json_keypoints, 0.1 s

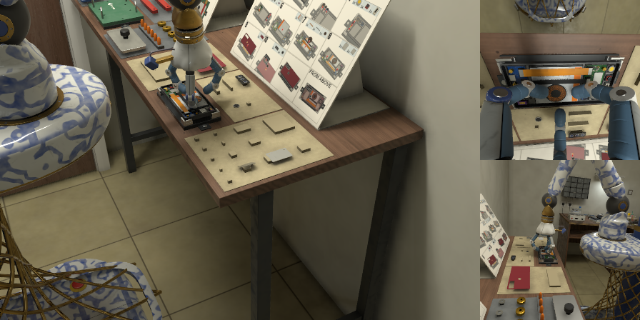R 418 12 826, 5 8 -100, 50 86 10, 39, tips 0 -28 132, 24 14 132, -24 14 133. Base. Camera 36 -980 1436, 36 72 -60, 89 -45 -2
{"arm": {"points": [412.1, 2.5, 945.7, 403.6, -13.5, 823.4, 433.0, 37.7, 829.1], "thumb": [0.0, -27.8, 132.3], "index": [24.2, 13.5, 132.3], "middle": [-23.6, 13.9, 132.7]}, "base": [0.0, 0.0, 0.000]}

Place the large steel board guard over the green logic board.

{"arm": {"points": [412.7, 4.0, 946.5, 404.3, -11.8, 824.2, 433.5, 39.0, 829.8], "thumb": [0.0, -28.3, 132.3], "index": [23.8, 13.5, 132.2], "middle": [-23.7, 14.0, 132.6]}, "base": [0.0, -0.1, 0.000]}
